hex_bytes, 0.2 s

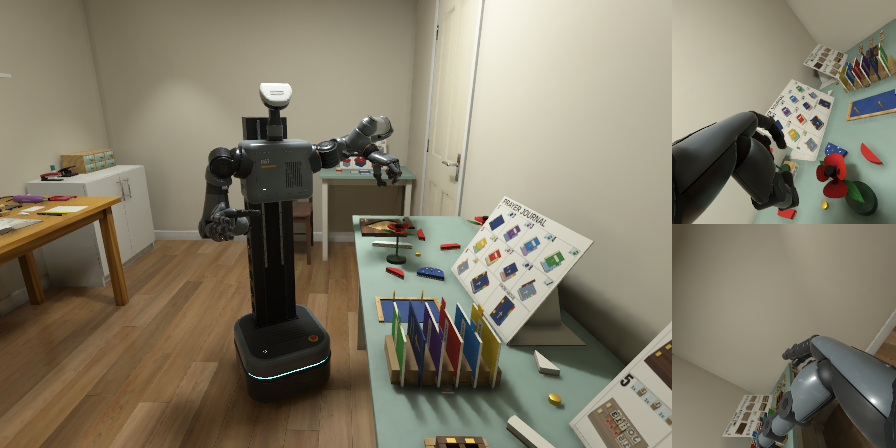R -267 309 1005, 85 -17 -49, -49 5 -87, 96, tips 17 -13 122, 29 106 123, 6 107 125, -18 107 121. L 199 267 1290, 31 94 -17, -65 34 68, 19, tips 17 -22 108, 26 -70 109, 6 -44 74, -13 -41 66. Base. Camera 538, 0 31 95, 100 -1 0

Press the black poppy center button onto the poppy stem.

done
